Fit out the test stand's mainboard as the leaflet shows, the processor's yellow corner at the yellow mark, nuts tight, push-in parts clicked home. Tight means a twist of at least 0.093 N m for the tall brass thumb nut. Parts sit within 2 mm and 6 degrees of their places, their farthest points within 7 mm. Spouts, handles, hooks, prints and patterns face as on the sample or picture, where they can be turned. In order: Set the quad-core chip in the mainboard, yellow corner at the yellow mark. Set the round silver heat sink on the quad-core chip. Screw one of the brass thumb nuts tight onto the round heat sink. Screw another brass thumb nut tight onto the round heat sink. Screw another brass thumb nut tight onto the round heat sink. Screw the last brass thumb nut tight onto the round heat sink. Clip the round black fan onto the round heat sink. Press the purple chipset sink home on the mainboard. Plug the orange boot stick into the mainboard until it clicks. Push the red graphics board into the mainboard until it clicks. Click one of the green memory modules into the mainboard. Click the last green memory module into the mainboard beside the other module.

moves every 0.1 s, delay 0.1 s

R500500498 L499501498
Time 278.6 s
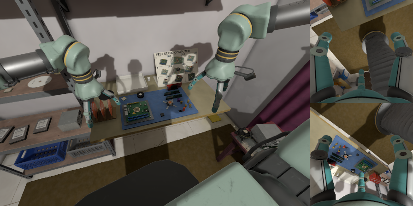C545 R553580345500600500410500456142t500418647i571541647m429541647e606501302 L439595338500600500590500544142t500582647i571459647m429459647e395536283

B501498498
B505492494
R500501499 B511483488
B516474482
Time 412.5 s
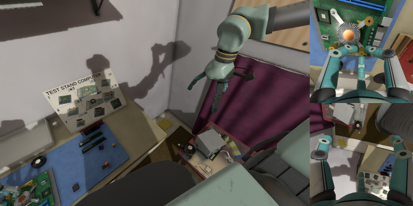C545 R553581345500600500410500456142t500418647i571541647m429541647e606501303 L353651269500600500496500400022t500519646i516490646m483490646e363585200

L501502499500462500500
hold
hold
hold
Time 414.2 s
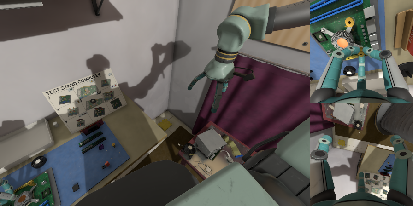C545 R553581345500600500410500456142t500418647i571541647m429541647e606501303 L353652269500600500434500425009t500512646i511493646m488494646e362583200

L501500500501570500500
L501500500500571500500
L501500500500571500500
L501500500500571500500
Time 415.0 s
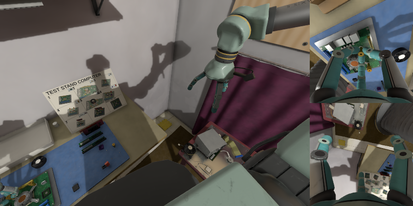C545 R553581345500600500410500456142t500418647i571541647m429541647e606501304 L353652270500600500424500565009t500512646i511493646m489494646e360576202

L502500499500571500500
L502500499500571500500
L502500499500570500500
L502500499500570500500
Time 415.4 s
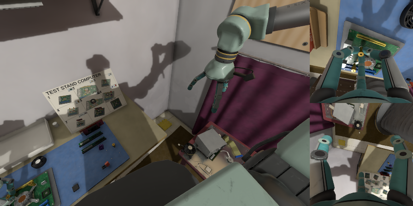C545 R553581345500600500410500456142t500418647i571541647m429541647e606501303 L353652270500600500509500600009t500512646i511493646m489494646e360574202

L501500499500571500500
L501500499500571500500
L501500499500571500500i486509491m514506492
L501500499500570500500
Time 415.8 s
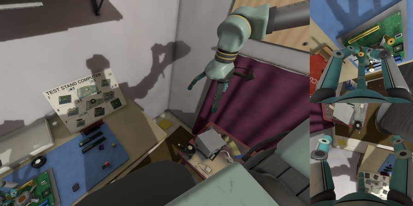C545 R553581345500600500410500456142t500418647i571541647m429541647e606501303 L353652270500600500580500560009t500512646i511493646m489494646e359572203

L501500499500570500500
L501500499500569500500
L501500499500565500500
L501500499500560500500
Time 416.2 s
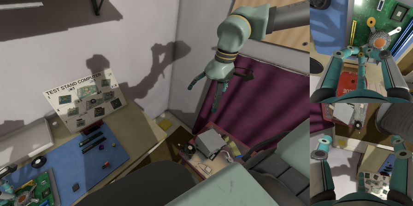C545 R553581345500600500410500456142t500418647i571541647m429541647e606501303 L353652269500600500598500482009t500512646i511493646m489494646e359570203

L501500499500556500500
L501500499500551500500
L501500500500536500500
Lt500493497i490507495m510503496
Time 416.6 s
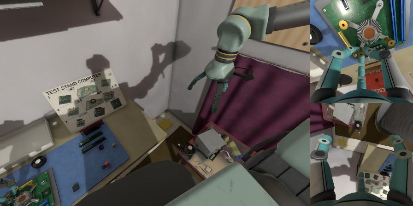C545 R553581345500600500410500456142t500418647i571541647m429541647e606501303 L353652269500600500567500426009t500512646i511493646m488494646e359569203

hold
Lt500492496i490507494m511503495
Lt500493496
Lt500492496m512504494
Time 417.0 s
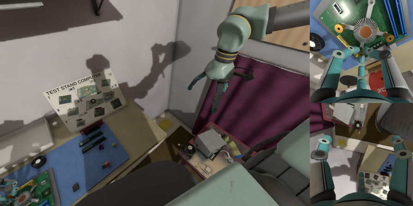C545 R553581345500600500410500456142t500418647i571541647m429541647e606501304 L353652269500600500560500420010t500512646i511493646m488493646e358568204

Lt500494497i492506495m510503495
L501500499500497500500t500498499i497502499m503501499
L501500499500492500500t500501500i501500500m499500500
L501500499500479500500t500502500i502499500m498499500
L501499499500464500500t500503500i503498500m497498500
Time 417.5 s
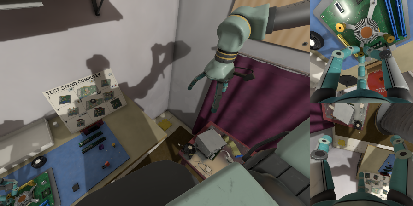C545 R553581345500600500410500456142t500418647i571541647m429541647e606501304 L353652269500600500564500423013t500514646i512493647m487493647e358568204

L501498500500450500500t500504500i503498500m497498500
L501498500500441500500t500504500i503498500
L500499499500436500500t500503500
L500500499500434500500
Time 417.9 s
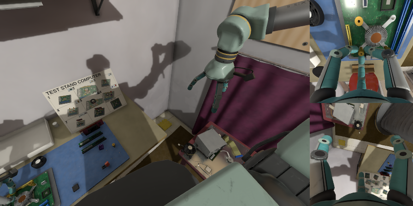C545 R553581345500600500410500456142t500418647i571541647m429541647e606501303 L353651269500600500596500472020t500518646i515491646m484491647e359569203

L500500500500433500500
L501501500500433500500i501500500
L501501500500433500500
L500501499500434501500
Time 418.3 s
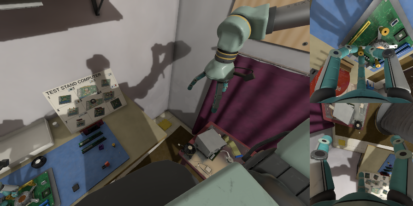C545 R553581345500600500410500456142t500418647i571541647m429541647e606501303 L353651270501600500587500549022t500519646i516490646m483491647e359571203

L500502499500434500500
L501502499500434500500
L500503499500433500500
L500503499500437500500
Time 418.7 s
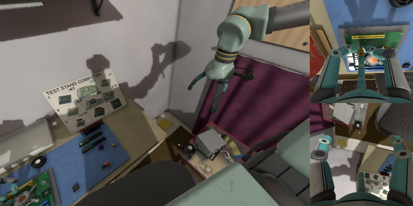C545 R553581345500600500410500456142t500418647i571541647m429541647e606501303 L353651270500600500527500596022t500519646i517491647m483491647e360573202

L500502500500455500500
hold
hold
L501501499
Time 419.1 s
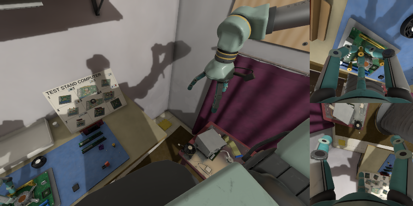C545 R553581345500600500410500456142t500418647i571541647m429541647e606501303 L353652270500600500479500598022t500519646i517491647m484491647e360575202

hold
Lm499500500
Lt500495500i496502500m504502500
L501501499500501500500
L501500499500503501500t500495500i496502500m504502500
L501500499500506501500t500495500i496502500m505503500
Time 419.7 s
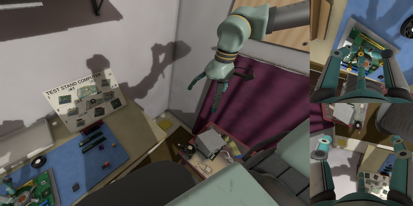C545 R553581345500600500410500456142t500418647i571541647m429541647e606501303 L353652270500600500479500598016t500515646i514492647m486492647e360575202

L501500499500515500500t500495500i499500500
L501501499500530500500t500499499i498501499m502501499
L501501499500543500500t500495497i492505496m507504496
L501501499500549500500t500491495i488508493m511506493
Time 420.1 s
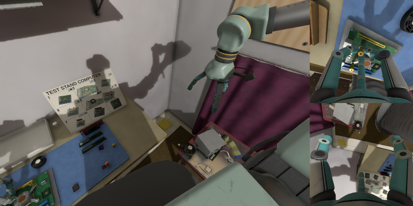C545 R553581345500600500410500456142t500418647i571541647m429541647e606501303 L353652270500600500495500600012t500513647i513492647m489493647e360575202

L501501499500550500500
L501500499500550500500t500492496i490507494
L501500499500550500500m510504494
L501500499500550500500
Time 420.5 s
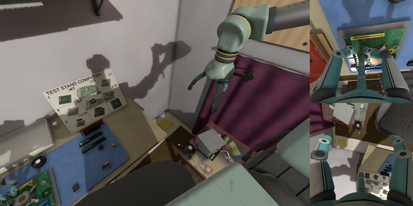C545 R553581345500600500410500456142t500418647i571541647m429541647e606501303 L353652270500600500551500586009t500512646i512493646m489495646e360573202

L501500500500550500500
L501500499500550500500
L501500499500551500500
L501500499500551500500i492509495m512503495
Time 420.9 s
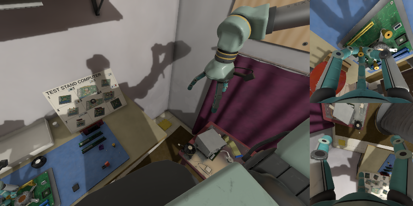C545 R553581345500600500410500456142t500418647i571541647m429541647e606501303 L353652269500600500591500542009t500512646i511492646m488495646e359572203

L501500499500551500500
L501500499500550500500i493510495m513501495
L501500499500550500500
L501500499500550500500
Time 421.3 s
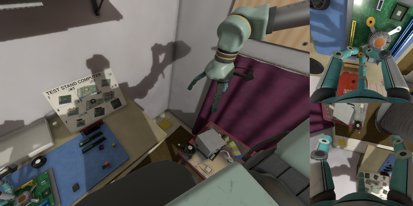C545 R553581345500600500410500456142t500418647i571541647m429541647e606501303 L353652269500600500599500484009t500512646i511491646m488496646e359570203

L501500499500545500500t500492496i492512494m516501493
L501500499500488500500i492514493m517500492
hold
Li493515493m517499492
